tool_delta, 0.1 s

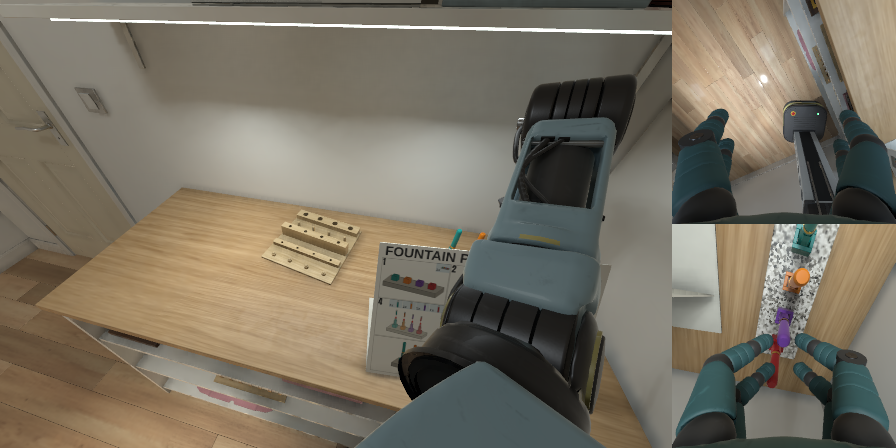R 478 482 495, -1 100 0, -2 0 100, 21, tips 18 -18 131, 19 19 131, -19 18 131, -19 -18 131. L -476 293 80, 0 100 0, 70 0 72, 112, tips 19 66 131, 19 -66 131, -19 -66 131, -19 66 131. Base. Head -46 41. Camera 634, 0 66 75, 100 0 0

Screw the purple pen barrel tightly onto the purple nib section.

R504511495500500427501t500500500i500500500m500500500r500500500 L500500500 B500500500 E500500
